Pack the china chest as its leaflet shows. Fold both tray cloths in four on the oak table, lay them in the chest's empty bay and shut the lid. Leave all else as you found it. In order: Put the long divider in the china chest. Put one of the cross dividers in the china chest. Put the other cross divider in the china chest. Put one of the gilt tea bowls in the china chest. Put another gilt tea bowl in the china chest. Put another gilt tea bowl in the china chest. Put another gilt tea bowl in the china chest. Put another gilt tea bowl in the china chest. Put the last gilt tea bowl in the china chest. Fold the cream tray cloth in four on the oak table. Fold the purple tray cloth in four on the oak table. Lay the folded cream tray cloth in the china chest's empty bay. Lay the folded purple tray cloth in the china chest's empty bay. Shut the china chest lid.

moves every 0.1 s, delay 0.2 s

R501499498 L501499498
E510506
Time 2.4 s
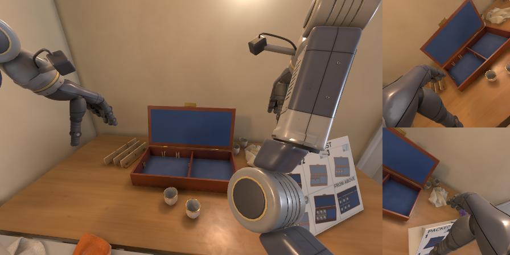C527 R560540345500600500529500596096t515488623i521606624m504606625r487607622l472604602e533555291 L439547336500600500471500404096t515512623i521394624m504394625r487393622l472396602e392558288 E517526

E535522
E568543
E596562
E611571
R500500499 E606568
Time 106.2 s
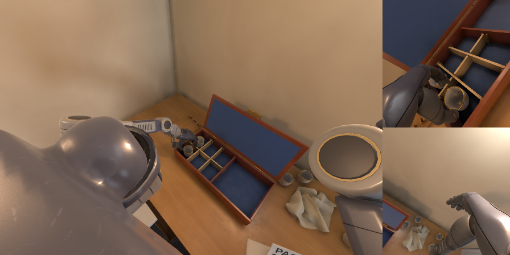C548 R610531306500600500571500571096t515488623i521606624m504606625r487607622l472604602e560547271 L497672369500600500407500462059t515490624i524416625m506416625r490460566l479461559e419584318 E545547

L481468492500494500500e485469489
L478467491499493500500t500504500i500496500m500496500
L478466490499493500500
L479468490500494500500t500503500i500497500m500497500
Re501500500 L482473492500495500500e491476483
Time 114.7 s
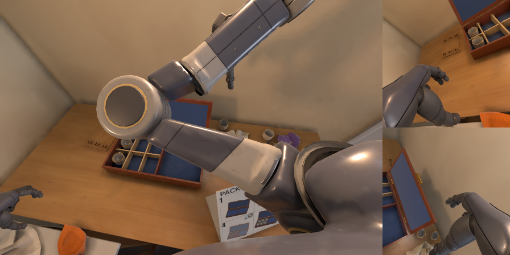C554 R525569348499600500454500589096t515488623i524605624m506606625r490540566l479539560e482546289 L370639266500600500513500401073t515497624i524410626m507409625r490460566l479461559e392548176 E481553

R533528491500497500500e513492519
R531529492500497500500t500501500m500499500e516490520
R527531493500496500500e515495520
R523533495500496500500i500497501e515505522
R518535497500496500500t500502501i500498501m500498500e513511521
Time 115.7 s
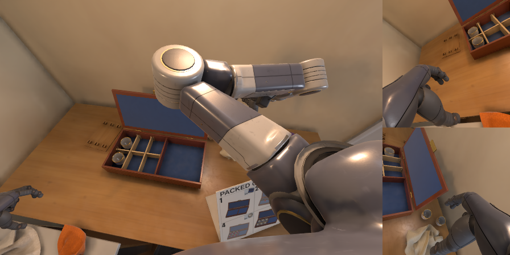C554 R550607342500600499441500580092t515495625i524600626m506602625r490540566l479539560e496545309 L370639266500600500513500401073t515497624i524410626m507409625r490460566l479461559e392549176 E481553

R506541501500495500500t500503500i500495500m500495500r500501500l500501500e512525512
R506538501500496500500t500500499m500495500e511523510
R505531500500496500500t500495498i500501498m501498499r500500501l500500501e509519508
R504524500500497500500t500499499i500499499m501497500e507514505
R503517500501498500500t500505500i500497500m500496500r500500499
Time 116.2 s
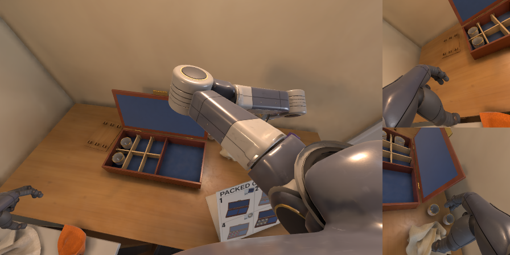C554 R552630343500600500433500574081t515500625i524595626m506596625r490541566l479540560e502558316 L370639266500600500513500401073t515497624i524410626m507409625r490460566l479461559e392549176 E481553

R502510499501498500500t500500499i500499500m500499500r500499500
Rt500500499i500499500
Rt500498500
hold
R501500500
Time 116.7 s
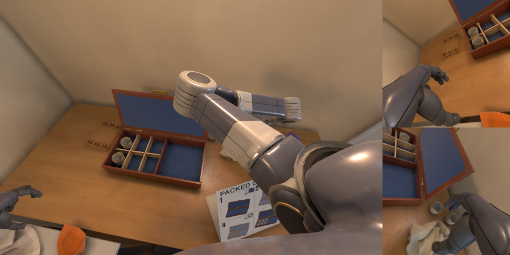C554 R553636343500600500431500572078t515500624i523593625m506593625r490540566l479539560e504562318 L370638266500600500513500401073t515497624i524410626m507409625r490460566l479461559e392548176 E481553

R501501500r500501500
R501503501
R500507504
R499513507500499500500
R499518510
R498523513500498500500e505510502
R497527515500498500500e506512502
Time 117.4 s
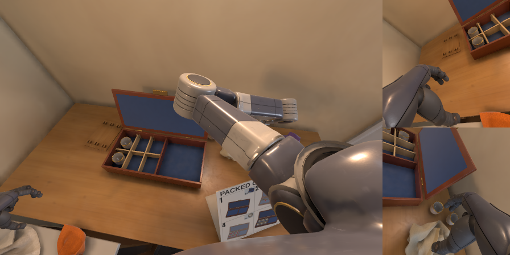C554 R552639346500600500430500571078t515500625i523593625m506594625r490541566l479539560e504564318 L370638266500600500513500401073t515497624i524410626m507409625r490460566l479461559e392548176 E481553

R497529516500498500500e506513502
R496529517500498500500
R494527517
R492524517501499500500
R490521517501499500500
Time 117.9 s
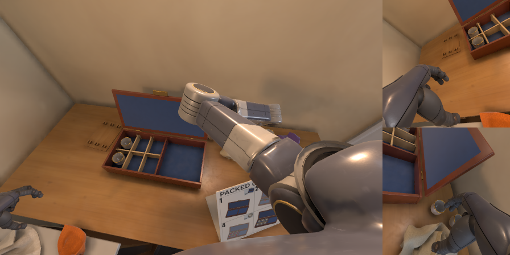C554 R550655354500600499427500569078t515500625i523593625m506594625r490541566l479539560e508572319 L370639266500600500513500401073t515497624i524410626m507409625r490460566l479461559e392549176 E481553

R488518517500499500500e502505500
R485515516500499500500
R484512517
R484511516
R485510514
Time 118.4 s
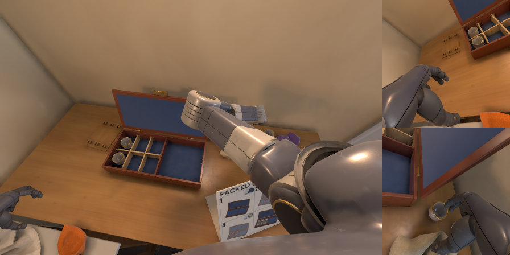C554 R543666364500600499426501567078t515500625i523593625m506594625r490541566l479539560e509577318 L370639266500600500513500401073t515497624i524410626m507409625r490460566l479461559e392549176 E481553

R487508512
R490506510e500499500
R494504507
R498502504
R500501501
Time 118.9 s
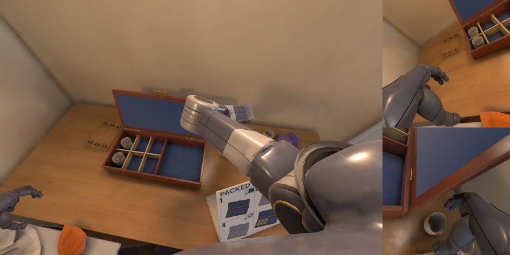C554 R535672372500600499426501567078t515500625i523593625m506594625r490541566l479539560e508579317 L370639266500600500513500401073t515497624i524410626m507409625r490460566l479461559e392549176 E481553

hold
hold
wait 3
R502499499
hold
R502499499
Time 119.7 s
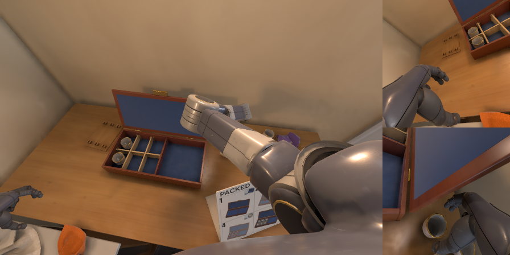C554 R534673373500600499426500567078t515500625i523593625m506594625r490541566l479539560e508580317 L370639266500600500513500401073t515497624i524410626m507409625r490460566l479461559e392549176 E481553

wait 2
R501502500
R501504500
R501507499
R501510499
R500513499
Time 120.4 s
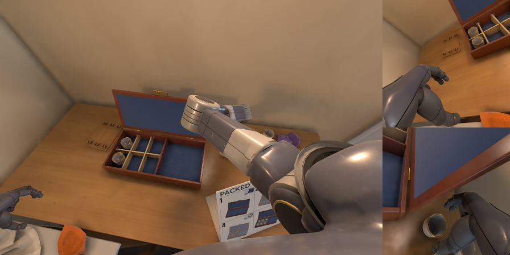C554 R534673373500600500426500567078t515500625i523593625m506594625r490541566l479539560e509580318 L370639266500600500513500401073t515497624i524410626m507409625r490460566l479461559e392549176 E481553

R500514500
R501513500
R501511499
R501508499
R501505500e504501502
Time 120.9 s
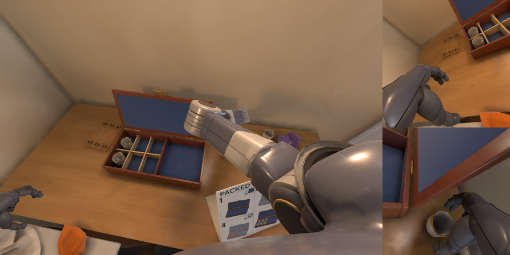C554 R534680373500600499426500567078t515500625i523593625m506594625r490541566l479539560e511585317 L370639266500600500513500401073t515497624i524410626m507409625r490460566l479461559e392549176 E481553

hold
hold
hold
Rt500504500i500495500m500495500
hold
Rt500504500i500495500m500495500
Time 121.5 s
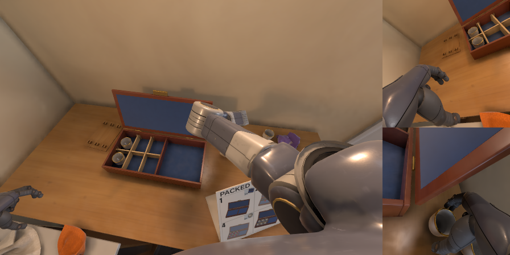C554 R534683373500600499426500567078t515500625i523593625m506593625r490541566l479539560e512586317 L370639266500600500513500401073t515497624i524410626m507409625r490460566l479461559e392549176 E481553

Rt500504500i500495500m500495500
Rt500504500i500495500m500495500
Rt500504500i500495500m500495500
Rt500504500i500495500m500495500
Rt500504500i500495500m500495500
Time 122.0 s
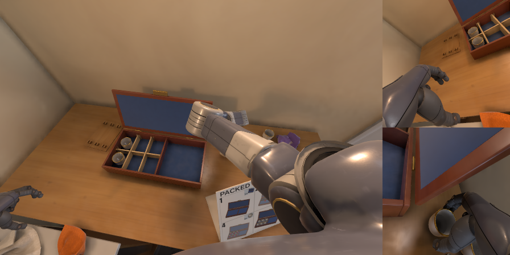C554 R534683373500600500426500567063t515506625i523585625m506585625r490541566l479539560e512586317 L370639266500600500513500401073t515497624i524410626m507409625r490460566l479461559e392549176 E481553

Rt500504500i500495500m500495500
Rt500504500i500495500m500495500
Rt500504500i500495500m500495500
Rt500499500i500501500m500495500
Rt500502500i500499500m500499500
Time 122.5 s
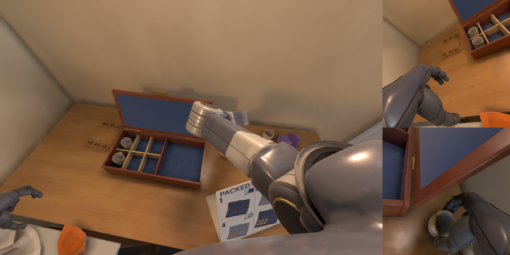C554 R534683373500600500426500567052t515511625i524578625m506578625r490541566l479539560e512586317 L370639266500600500513500401073t515497624i524410626m507409625r490460566l479461559e392549176 E481553

Rt500509499i500497499m500498499r500500498l500500499
Rt501516498i500493499m500496498r500500497l501500497
Rt501516498m500494498
Rt501515498i499491499m500492498r500500497
Rr499500497l500500498
Rl500500498
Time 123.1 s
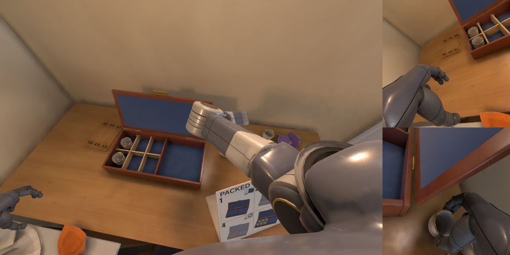C554 R534683373500600500426500567050t515513624i524578625m506577625r491540563l479539557e512586317 L370639266500600500513500401073t515497624i524410626m507409625r490460566l479461559e392549176 E481553

Rr500500497l500500498
Rl501501498
R501498499r500501497l500501498
R501496499
R500492499r500501498l500500498
R500488499
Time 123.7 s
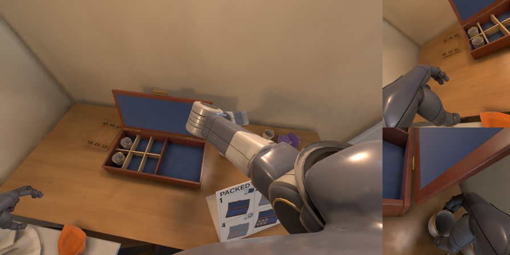C554 R534683373500600499426500567049t515512624i524577625m506576625r490541559l479540554e512586317 L370639266500600500513500401073t515497624i524410626m507409625r490460566l479461559e392549176 E481553

R502484499r500501498l500501498
R505481496
R508480493e496488502
R511481490r499501499e497488502
R515482486e498490502
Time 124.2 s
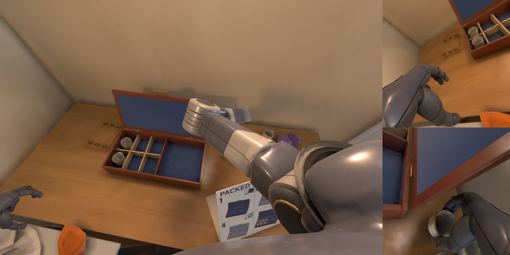C554 R535676372500600500426500567049t515512624i524577625m506576625r490542556l478541551e509582317 L370639266500600500513500401073t515497624i524410626m507409625r490460566l479461559e392549176 E481553

R519484482e500493502
R519485479500501500500e501496502
R516487476500502500500e498495500
R510488473500503500500e493494497
R504488470500505500500e489493494
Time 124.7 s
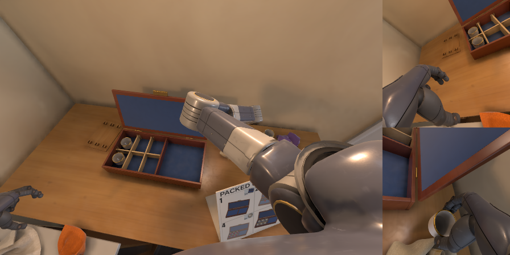C554 R543666364500600500426500568049t515512624i524577625m506576625r490543556l478542551e508577318 L370639266500600500513500401073t515497624i524410626m507409625r490460566l479461559e392549176 E481553

R497489467499507500500e483490490
R489490465499508500500e478488485
R482492468500508500500e474485481
R475494473500509500500e474484477
R470496479500509500500e474481474
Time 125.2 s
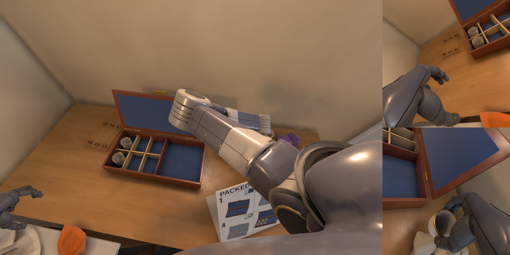C554 R542660347500600500434500575049t515512624i524577625m506576625r490543556l478542551e500572313 L370639266500600500513500401073t515497624i524410626m507409625r490460566l479461559e392548176 E481553

R465497486500508500500e472480468
R462498491499507500500e469491456
R459499495499507500500e470501446
R457500499500507500500e475502444
R457499501501506501500e482495452
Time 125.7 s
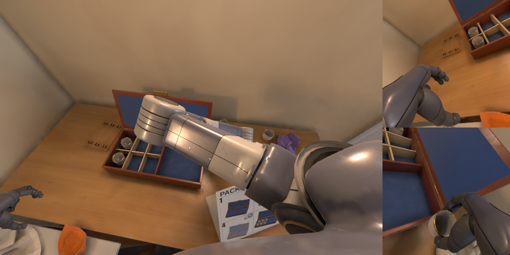C554 R525658337500600500447500585049t515512624i524577625m506576625r490543556l478542551e484564296 L370639266500600500513500401073t515497624i524410626m507409625r490460566l479461559e392549176 E481553

R458500503500505500500e488494459
R458500505500504500500e493488471
R458500507501503500500e495489477
R458500508500502500500e497492481
R458500509500502500500e499491490
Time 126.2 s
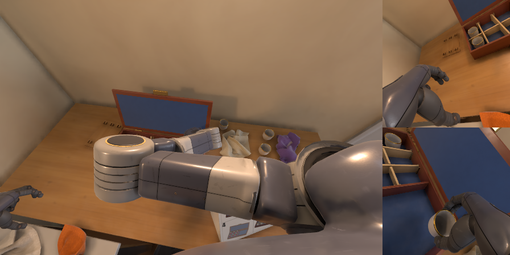C554 R500658338500600500457500590049t515512624i524577625m506576625r490543556l478542551e475560271 L370639266500600500513500401073t515497624i524410626m507409625r490460566l479461559e392548176 E481553

R458500509500503500500e499491492
R458501508500503500500
R458500508500502501500e501492503
R459501509500502501500e501495505
R459501508500503500500e503488514
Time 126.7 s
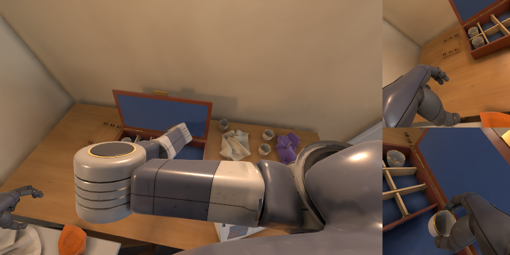C554 R476659343500600499461501592049t515512624i524577625m506576625r490543556l478542551e474556266 L370640266500600500513500401073t515497624i524410626m507409625r490460566l479461559e392549176 E481553

R466500507e506482524
R479499505501501500500t502515499m500493499
R487498503501501501500e504493513
R489498502e498507495
R491500501e495516487
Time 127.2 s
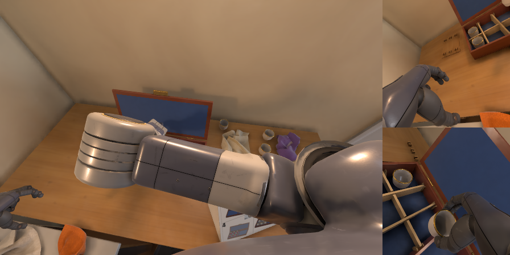C554 R456659347500600500465501594049t515512624i524577625m506576625r490543556l478542551e477549275 L371639266500600500513500401073t515497624i524410626m507409625r490460566l479461559e392548176 E481553

R491500501500501500500e495519483
R491500501e495523482
R489499503500501500500e496523484
R479500505501502500500e498536483
R470502506
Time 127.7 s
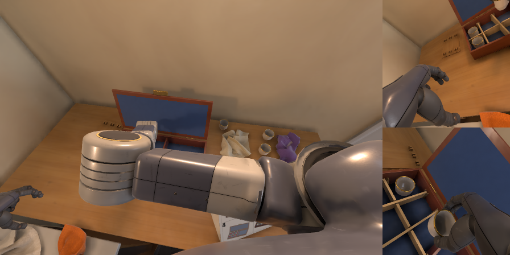C554 R450659349500600500466500594049t516512625i524577625m506576625r490543556l478542551e475557269 L370639266500600500513500401073t515497624i524410626m507409625r490460566l479461559e392548176 E481553

R470504504500502501500
R478506504
R486506503500502501500
R493506502
R498505500t500516498
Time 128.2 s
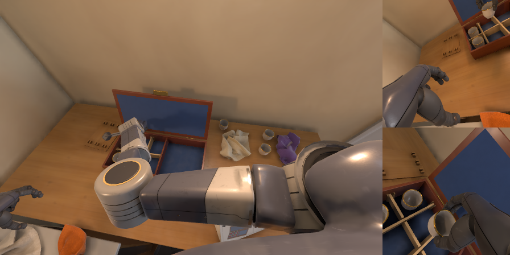C554 R436661352500600500468500595049t516512625i524577625m506576625r490543556l478542551e476574265 L371639266500600500513500401073t515497624i524410626m507409625r490460566l479461559e392548176 E481553

R501503499
hold
hold
R501502500
R501506500
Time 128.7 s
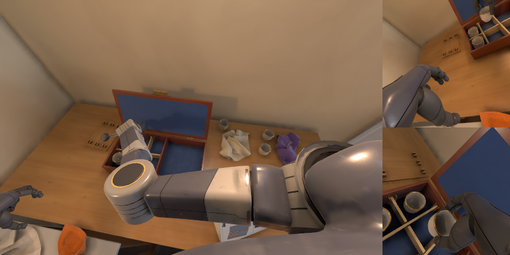C554 R433664352500600500470500595049t515512624i524577625m506576625r490543556l478542551e477578266 L371639266500600500513500401073t515497624i524410626m507409625r490460566l479461559e392548176 E481553

R501511500
R501514499
R500516499
R499517499
R500516499
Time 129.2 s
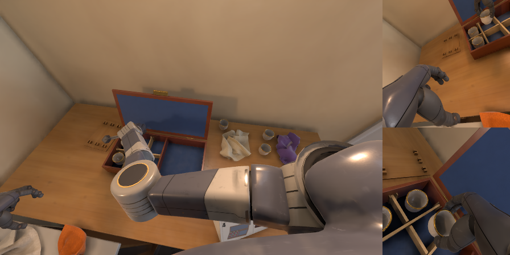C554 R433669352500600500470500595049t515512624i524577625m506576625r490543556l478542551e478582267 L371639266500600500513500401073t515497624i524410626m507409625r490460566l479461559e392548176 E481553

R501514499
R501510499
R501508500e504505507
R501506500
R502505499
